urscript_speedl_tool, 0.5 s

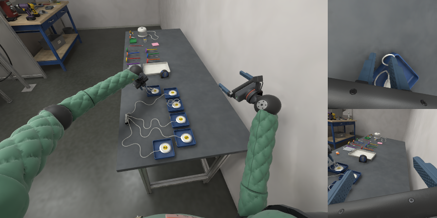R 338 420 582, -35 7 93, 86 -37 35, 110. L -162 693 863, 8 91 40, 71 -33 62, 25. Camera 1588, 0 74 67, 100 0 0

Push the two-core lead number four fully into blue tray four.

speedl(in_tool([0.000, 0.001, -0.001, 0.00, 0.00, 0.00]), a=5) # right
rq_move(0) # right
speedl(in_tool([-0.001, 0.000, 0.010, 0.00, 0.00, 0.00]), a=5) # left
rq_move(254) # left
